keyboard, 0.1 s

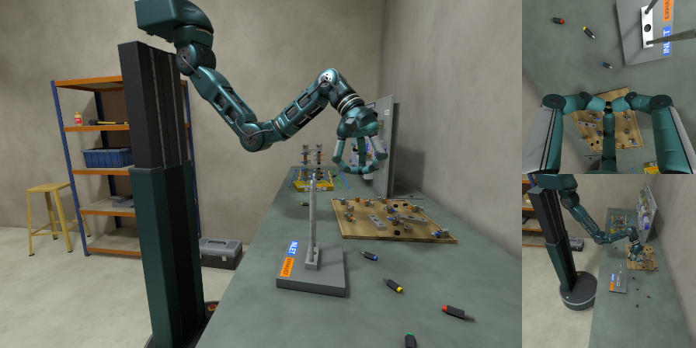R 242 133 597, 9 99 -7, -51 11 85, 12, tips 0 -15 136, 11 6 136, -14 8 135. Base. Camera 342, -1 20 98, 100 3 0

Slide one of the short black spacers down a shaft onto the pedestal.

> a17 r13 s14 e2 x3
